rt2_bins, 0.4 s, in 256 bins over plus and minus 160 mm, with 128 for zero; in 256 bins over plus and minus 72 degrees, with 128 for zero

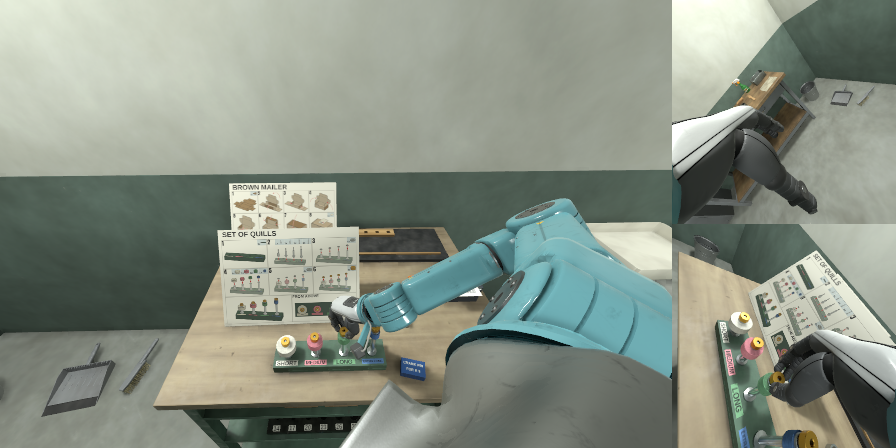R 312 -325 960, 0 1 -100, 100 -10 0, 13, tips 15 34 123, 23 63 125, 6 62 124. L 329 461 1231, 1 0 -100, -87 -50 -1, 96, tips 15 12 123, 21 -106 124, 4 -106 125. Base. Head -46 36. Camera 86 -63 1541, 56 -58 -59, -72 -70 0

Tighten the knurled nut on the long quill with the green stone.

0 128 128 128 128 128 46 255 128 128 128 128 128 128 128 128 128 128 128 128 128 128 128 0 128 128 128 128 128 128 128 128 128 128 128 128 128 128
